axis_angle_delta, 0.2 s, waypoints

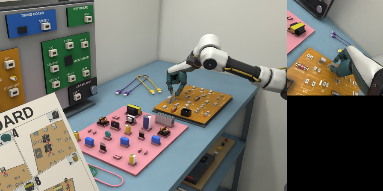R 501 -478 50, 3 -3 -100, 92 -39 4, 1, tips 16 36 124, 17 57 125, 6 45 63, -10 42 56, -22 42 51. Base. Camera 420 589 489, 17 -90 -40, -98 -20 3

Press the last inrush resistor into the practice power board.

position: 0.0 0.0 -0.4; rotation: -0.25 0.00 -0.97 2.0; gripper: 0.0; thumb: 0.1 1.2 -0.4; index: 0.1 -1.1 -0.4; middle: 0.0 -0.1 0.1; ring: 0.0 0.0 0.0; little: 0.1 0.0 0.0
base: 0.0 0.0 0.0
